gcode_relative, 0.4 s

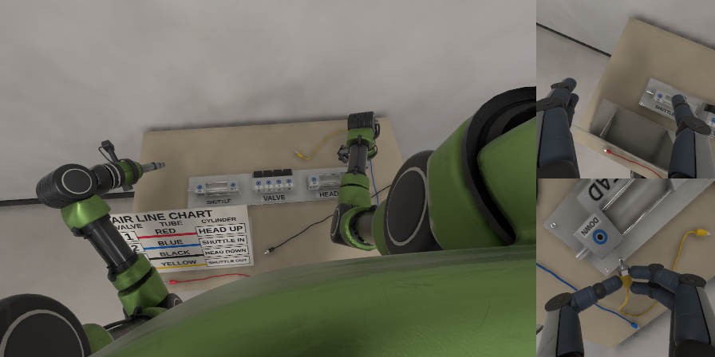R 415 -466 939, 15 12 -98, 75 63 19, 8, tips 0 -12 128, 12 13 130, -12 12 130. L 491 247 1174, 47 13 -87, 9 -99 -10, 126, tips 0 75 145, 12 -74 147, -12 -74 147. Base. Head -19 67. Camera 89 -20 1822, 37 -13 -92, -32 -95 0

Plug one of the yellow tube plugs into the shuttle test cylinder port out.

T1 G91 G1 X25.4 Y-14.0 Z-13.8 A-0.1 B-0.4 C15.1 S0.0
T1 M100 (thumb) 0.0 1.3 -0.9
T1 M100 (index) 0.0 -1.3 -0.6
T1 M100 (middle) 0.0 -1.3 -0.5
